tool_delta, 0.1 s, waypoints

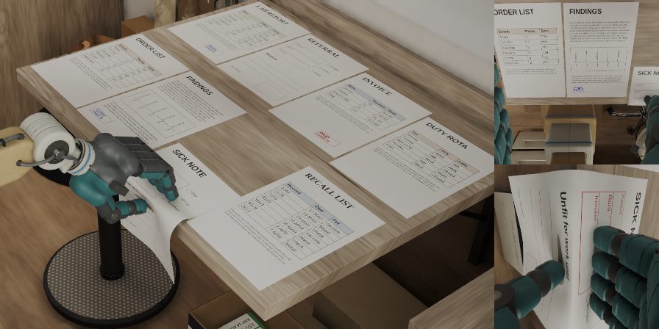R -136 966 1197, 54 72 43, 56 -70 44, 29, tips 0 -27 180, 43 28 183, 14 28 183, -14 28 183, -43 28 183. L -160 639 1543, 0 100 0, 62 0 -79, 156, tips 0 97 180, 43 -93 183, 14 -93 183, -14 -93 183, -43 -93 183. Camera 1728, 3 60 80, 100 -5 0

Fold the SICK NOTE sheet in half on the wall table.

R500503498499500500483t500507498i500498499m500498499r500498499l500498499 L500500499500500500500
